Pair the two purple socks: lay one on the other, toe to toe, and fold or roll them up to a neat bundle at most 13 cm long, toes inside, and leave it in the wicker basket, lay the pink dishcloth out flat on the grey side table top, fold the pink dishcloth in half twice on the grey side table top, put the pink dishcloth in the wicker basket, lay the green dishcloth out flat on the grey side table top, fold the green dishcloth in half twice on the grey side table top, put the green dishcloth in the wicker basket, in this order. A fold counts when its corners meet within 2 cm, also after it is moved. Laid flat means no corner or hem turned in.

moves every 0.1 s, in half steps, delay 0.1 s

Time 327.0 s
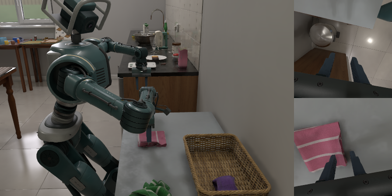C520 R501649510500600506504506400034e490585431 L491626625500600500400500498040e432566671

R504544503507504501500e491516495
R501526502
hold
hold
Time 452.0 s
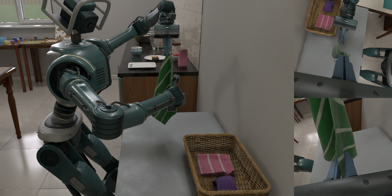C520 R524606517498548588600500503011e473576414 L523556538501588453400500498002e491534627

R500496487
hold
hold
hold
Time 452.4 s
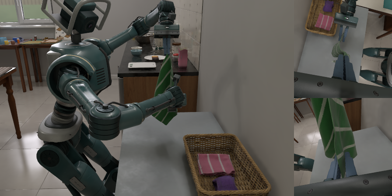C520 R524605515498548588600500503011e472576414 L523556538501588453400500498002e491534627

hold
hold
hold
hold
hold
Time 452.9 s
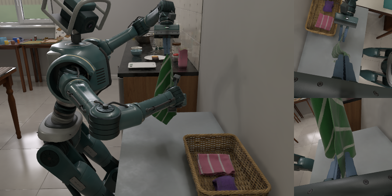C520 R524605515498548588600500503011e472576414 L523556538501588453400500498002e491534627

hold
hold
hold
hold
hold
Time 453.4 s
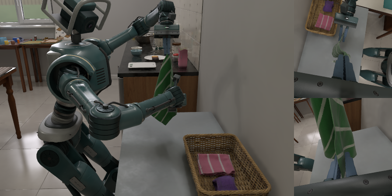C520 R524605515498548588600500503011e472576414 L523556538501588453400500498002e491534627

hold
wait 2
R499502498
R500504496500500500494
R500504496500500500494
